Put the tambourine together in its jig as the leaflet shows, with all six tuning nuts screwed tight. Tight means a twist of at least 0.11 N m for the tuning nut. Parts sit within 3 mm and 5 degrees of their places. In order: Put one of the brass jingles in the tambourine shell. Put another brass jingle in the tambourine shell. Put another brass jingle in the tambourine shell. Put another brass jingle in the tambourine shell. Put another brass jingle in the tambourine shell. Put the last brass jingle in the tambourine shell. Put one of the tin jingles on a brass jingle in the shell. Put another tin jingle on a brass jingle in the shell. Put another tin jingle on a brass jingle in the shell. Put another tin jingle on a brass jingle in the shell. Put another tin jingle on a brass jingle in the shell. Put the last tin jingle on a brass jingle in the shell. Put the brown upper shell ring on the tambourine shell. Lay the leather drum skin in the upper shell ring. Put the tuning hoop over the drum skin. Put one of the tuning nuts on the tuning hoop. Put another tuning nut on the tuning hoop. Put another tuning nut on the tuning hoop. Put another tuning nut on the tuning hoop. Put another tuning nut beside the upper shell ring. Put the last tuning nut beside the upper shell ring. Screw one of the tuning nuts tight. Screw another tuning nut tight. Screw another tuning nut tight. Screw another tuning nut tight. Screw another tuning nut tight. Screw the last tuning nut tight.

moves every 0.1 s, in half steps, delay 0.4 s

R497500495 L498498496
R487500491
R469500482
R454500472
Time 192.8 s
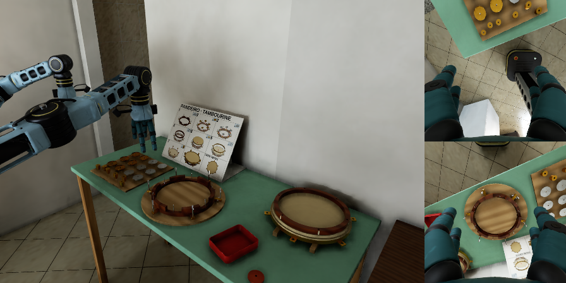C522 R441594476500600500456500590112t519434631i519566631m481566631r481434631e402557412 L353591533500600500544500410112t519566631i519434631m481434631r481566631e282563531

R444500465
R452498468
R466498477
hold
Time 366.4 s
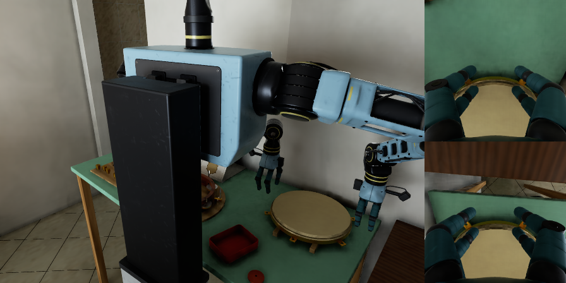C522 R621642431501600499440500420056t519464631i519536631m481536631r481464631e608545368 L553642482499600501560500580055t519536631i519464631m481464631r481536631e478578493

R489518505 L504518494
R486508507 L509508491
R486502507
hold
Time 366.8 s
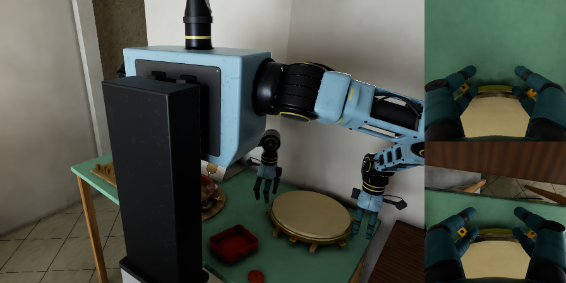C522 R622652433500600499444499417056t519464631i519536631m481536631r481464631e608549375 L552652480499600500556500583055t519536631i519464631m481464631r481536631e477581490

hold
hold
hold
R490498503 L504498494
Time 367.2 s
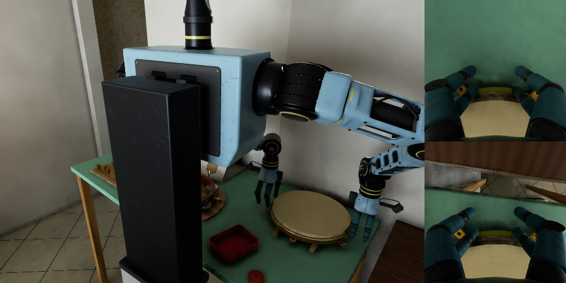C522 R620654434500600500444500417056t519464631i519536631m481536631r481464631e608550376 L553654479500600500556500583055t519536631i519464631m481464631r481536631e479581489

R486498507 L509498491
R482498509 L512498489
R482498509 L512498489
L511498490
R486494507 L509494491
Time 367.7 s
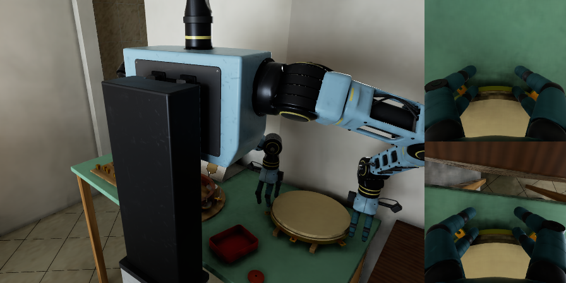C522 R620654434500600500444500417056t519464631i519536631m481536631r481464631e608550376 L553654479500600500556500583055t519536631i519464631m481464631r481536631e479581488

R487482509503498501500 L509482491
R487468509 L507466492
R487446509 L507444492
R482428509 L503426492
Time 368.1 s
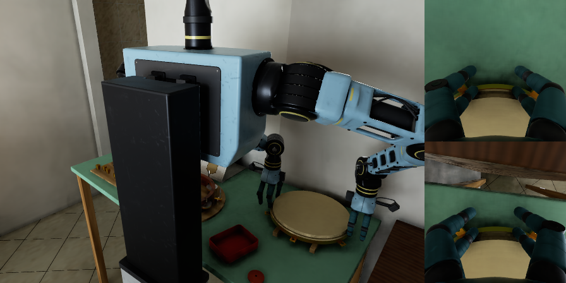C522 R619654435501600499444500417056t519464631i519536631m481536631r481464631e608550377 L554654478499600501555500583055t519536631i519464631m481464631r481536631e481581487

R464416514m500499500 L486414498499502498500
R440416519501500502500 L463416507499504498500m500501500
R409436528501502502500r500502499 L435434517
R385460534 L411460527497506499500r500499500
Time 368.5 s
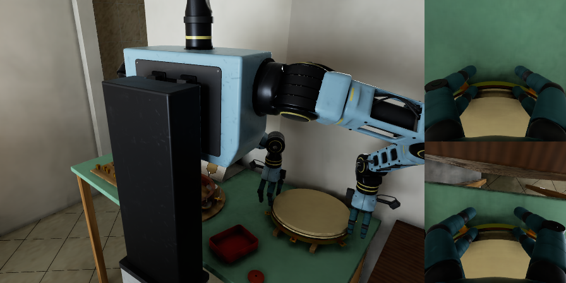C522 R619651435501600499443500417056t519464631i519536631m481536631r481463631e608549375 L555651478499600501555500583055t519536631i519464631m481463631r481537631e481580489

R370480539501502502500 L395480531m500502500e400508542
R363490540502502504500 L388490532497506499500
R361494539502502504500e503520555 L387494533
R361496539502502504500 L387496533499506498500r500498500
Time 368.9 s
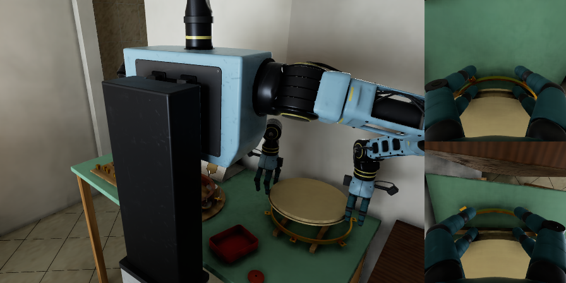C522 R613639436502600499443500418056t519464631i519536631m481536631r481463631e609545371 L550639480499600501556499583055t519536631i519464631m481463631r481537631e475579495

R361496539502502504500r500503500 L386498531
R361496539501502502500 L386498531497506499500
R361496539504502503500 L386498531497506499500
R361496539504502503500m500498499 L387496533m500503500r500497500
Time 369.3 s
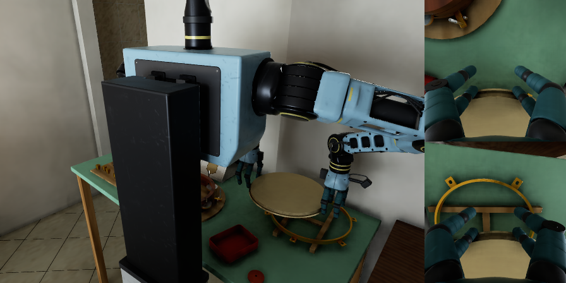C522 R596637441502600499441500419056t519464631i519536631m481537631r481463631e609547375 L533637486499600501557499582055t519536631i519464631m481463631r481537631e458580502

R360496537504502503500r500503500 L387496533497506499500
R361496539502502504500m500497499e469542599 L387498533
R360496537502502504500 L386498531498506501500
R361496539502502504500m500497500r500504500 L388498532r500496500
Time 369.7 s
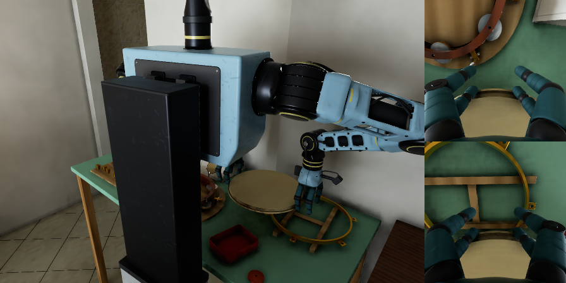C522 R576637446502600499439500420056t519464631i519536631m481537631r481463631e608551385 L515637492500600501559499581055t519536631i519464631m481463631r481537631e440576505

R361496539503504501500m500497500 L387498530499506498500
R362496538 L387496530499506498500
R362496536504502503500m500496500 L387496530499506498500m500504499
R362494536504502503500 L387496530
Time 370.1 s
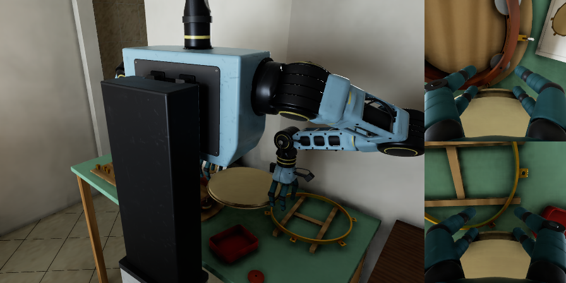C522 R557637451501600499438500422056t519464631i519536631m481537631r481463631e605558398 L496637499499600501561500579055t519536631i519464631m481463631r481537631e422568506

R362496538504502503500 L390498531499506498500r500495499
R362496538502504504500r500505500 L389498529
R362496538m500495500e399528580 L390498531497506499500
R363496535502504504500 L391498528497506499500m500505500
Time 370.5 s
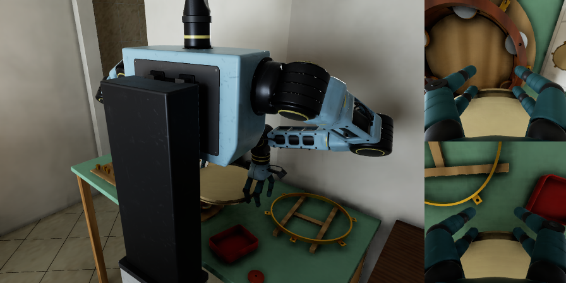C522 R538637456502600499436500423056t519464631i519536631m481537631r481463631e596565412 L478637505499600501563500578055t519536631i519464631m481463631r481537631e407556504

R373504533504504503500 L401506525
R389516529r500505500 L414518521499506498500r500495500
R419530521m500494500 L444532513m500505500r500494500
R449538515 L472542503
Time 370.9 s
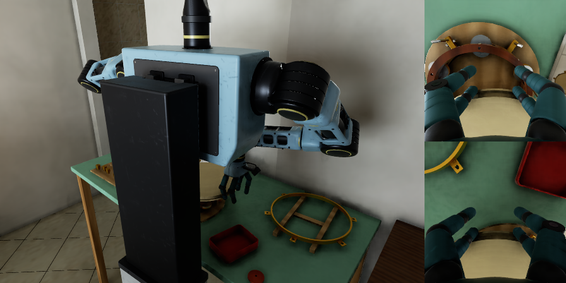C522 R518637461502600498434500425056t519464631i519536631m481537631r481463631e583571424 L460637511499600501564500577055t519536631i519464631m481463631r481537631e397541500

R472532507 L493536495
Rm500494500r500506500 Lm500506500
hold
Lr500494499
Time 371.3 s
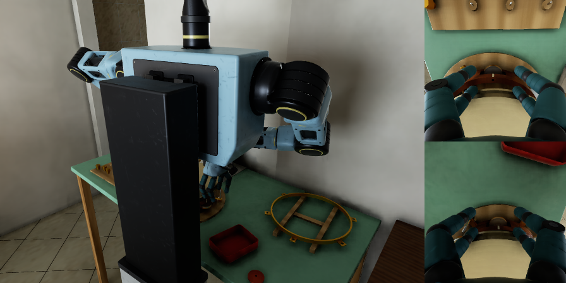C522 R502640465502600498433500426056t519464631i519536631m481537631r481463631e569574432 L444639517499600501566500575055t519536631i519464631m481463631r481537631e393532496

Rr500506499
hold
Rr500507499
Lm500507499r500493499
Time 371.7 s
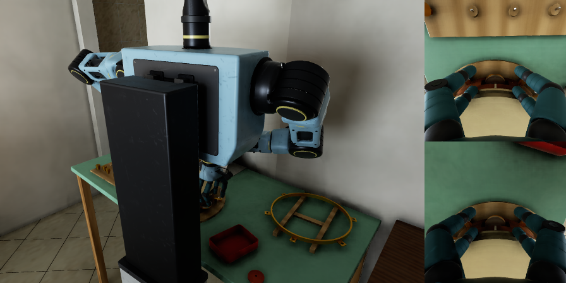C522 R500644466502600499433500426056t519464631i519536631m481537631r481463632e566576432 L442644517499600501566500575055t519536631i519464631m481463631r481537631e393534497

R494498505m500494499 L512500489
R494502505 L512504489
R494506505m500493499 L512508489
R492510506r500507499 L512512489r500493500
R491510505 L512514487m500507499
R491512505 L512514487
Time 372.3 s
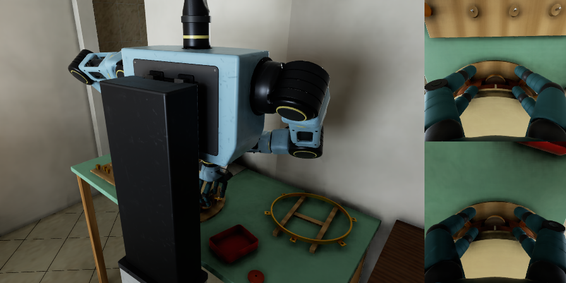C522 R500644466502600499433500426056t519464631i519536631m481537631r481463631e566576432 L442644517499600501566500575055t519536631i519464631m481463631r481536631e393534497

R491512505 L512514487
R491512505 L512514487m500508500
R491512505 L512516487
R491512505 L512516487
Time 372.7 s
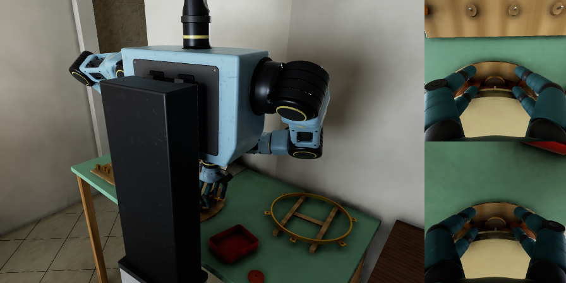C522 R500646466502600499433500426056t519464631i519536631m481536631r481463631e566576432 L442646518499600501566500575055t519536631i519464631m481463631r481536631e394536497

R491512505m500493499 L512516487m500508499
R491510505r500508499 L512512487
hold
R501498497500500500500 L501498497500500500500
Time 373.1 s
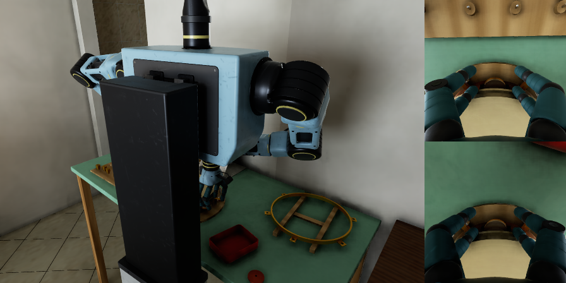C522 R500648466502600499433500426056t519464631i519536631m481536631r481463631e565577431 L442648518499600501566500575055t519536631i519464631m481463631r481537631e394538498

hold
Lr500492499
hold
Rm500495500
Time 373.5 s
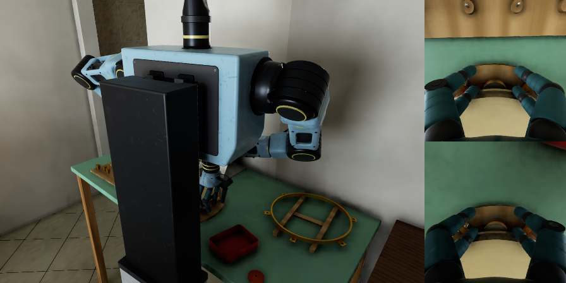C522 R500650466502600499433500426056t519464631i519536631m481536631r481464631e565577431 L442650517499600501567500575055t519536631i519464631m481464631r481537631e395539498

Rm500496500r500504499 Lm500505500r500496500
Rm500497500r500503500 Lm500504500r500497500
R499498498m500498500r500502500 L502498495m500503500r500498500
R504498494m500499500 L497498499m500502500r500499500
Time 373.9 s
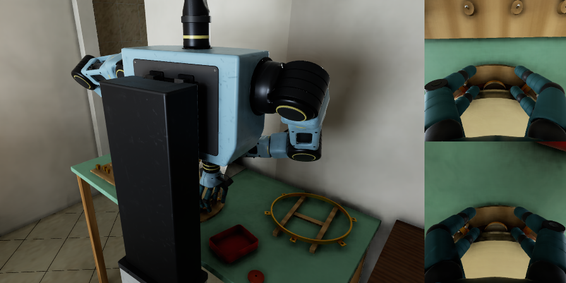C522 R500650466502600499432500426056t519464631i519536631m481534631r481467631e565577431 L442650518498600501566500575055t519536631i519464631m481466631r481533631e395539498

R510498488m500500501r500501500 L491498505
R514496484 L487496509m500501500r500500499
R516488483m500502500r500498500 L486488512m500499500r500502500
R512458487m500503500r500497500 L488460508m500497500r500504500
R514430493r500496500 L500430500m500496500
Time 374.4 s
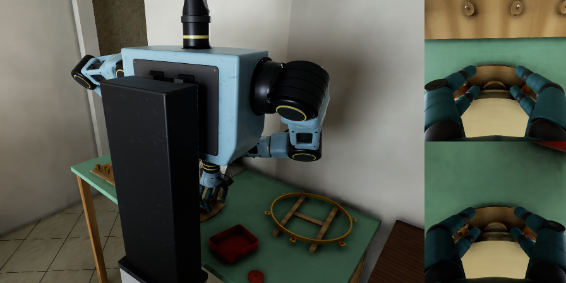C522 R500650465502600499433500426056t519464631i519536631m481533631r481467631e565577431 L442650518498600501566500575055t519536631i519464631m481467631r481533631e395539498

R541416493500496500500 L528418484500496500500
R573424490500492500500 L559422466500494500500
R608448488500488500500m500501500 L588446449500488500500
R631470485499484498500 L607468437500484500500
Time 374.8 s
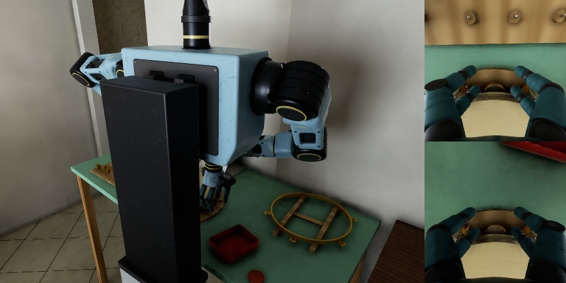C522 R502647463502600499433500426056t519464631i519536631m481534631r481466631e568577430 L440647520499600501567500575055t519536631i519464631m481467631r481534631e394537497

R642488484499480498500 L618486432500480500500
R646496482499480498500 L621494430500480500500
R647498484500478500500 L623498429500478500500
R646498482499480498500 L623498429500478500500
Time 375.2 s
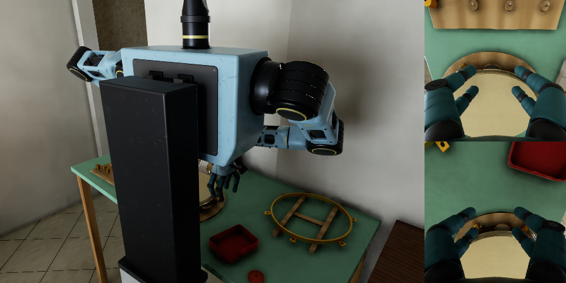C522 R513636462501600500436500424056t519464631i519536631m481535631r481464631e578572428 L448636515499600501564500577055t519536631i519464631m481464631r481536631e393532496

R646498482499478498500 L623498429500478500500
R646498482499480498500 L624496431500480500500
R647500484500478500500 L623496429500480500500e603606513
R647500484500480500500 L623498429500480500500e612600509
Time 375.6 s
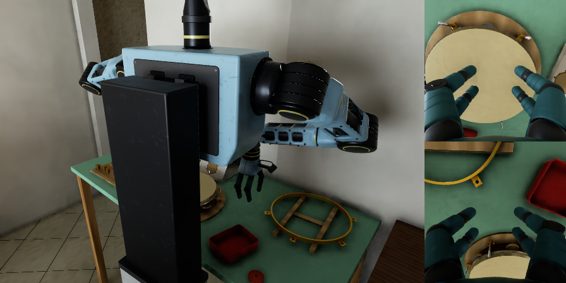C522 R535635460501600500444501417056t519464631i519536631m481536631r481464631e593565417 L467635505498600501555500584055t519536631i519464631m481464631r481536631e398545500

R647500484500480500500 L623498429502478499500
R646498482500480500500 L623498429502478499500
R646498482499478498500 L622498427502480499500
R647498484499478498500e516464447 L621496430500480500500
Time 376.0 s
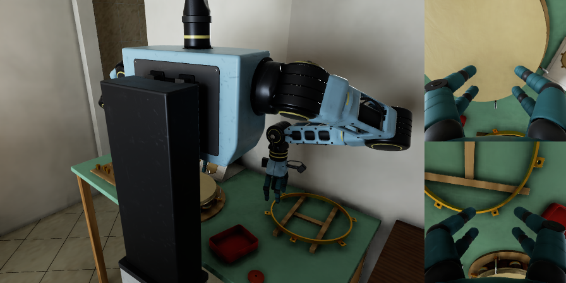C522 R558635458502600500454500411056t519464631i519536631m481536631r481464631e603558404 L486635494498600500545501589055t519536631i519464631m481464631r481536631e411563503

R645498485499478498500e512468453 L621496430499480498500
R645498485500480500500e509472464 L621498430499478498500e635534474
R645498485502480499500 L621498430501478497500e635520474
R645498485502478499500 L621498430501480497500e638502480
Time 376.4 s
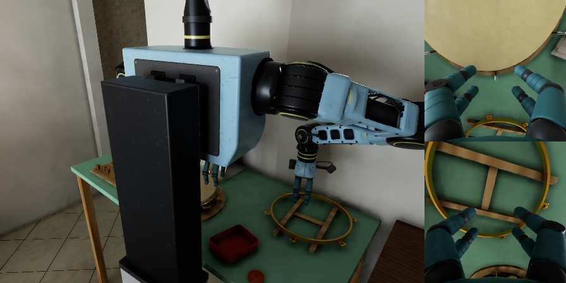C522 R580635456501600499464500407056t519464631i519536631m481536631r481464631e608552393 L505635484498600501534500594055t519536631i519464631m481464631r481536631e429577503

R644498483501478497500 L620498431501480497500e636492472
R638504484501480497500 L614502433501480497500
R616522486501484497500 L595522443499484498500
R587540490501488497500 L570540458499488498500
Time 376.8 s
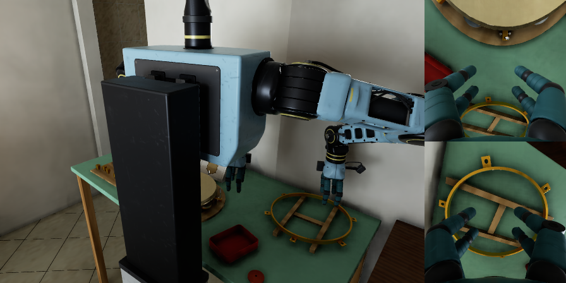C522 R603635454501600500475500403056t519464631i519536631m481536631r481464631e610547386 L524635473497600500523500597055t519536631i519464631m481464631r481536631e450584498

R551536494 L539538476
hold
R504508500 L503510496501498497500
hold
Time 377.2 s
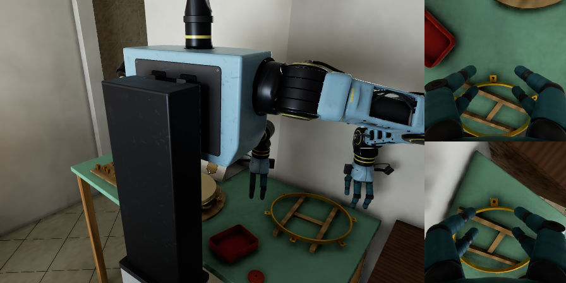C522 R624637452501600500485500401056t519464631i519536631m481536631r481464631e610546385 L541637464497600500514500599055t519536631i519464631m481464631r481536631e470583493

hold
hold
hold
R498504501 L498504501
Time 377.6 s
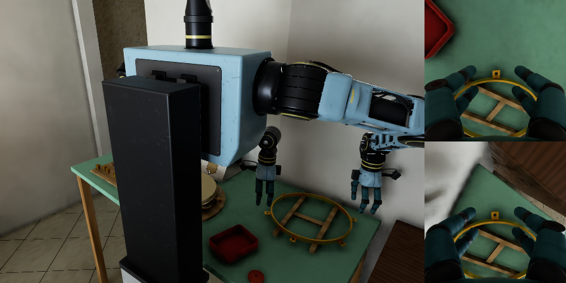C522 R628641451502600500487500401056t519464631i519536631m481536631r481464631e609548387 L545641461498600500511500599055t519536631i519464631m481464631r481536631e475583489

R500526500 L499528503499502498500
R502552499498500501500 L502554504
R500570500 L502572504
R499574498 L501574502
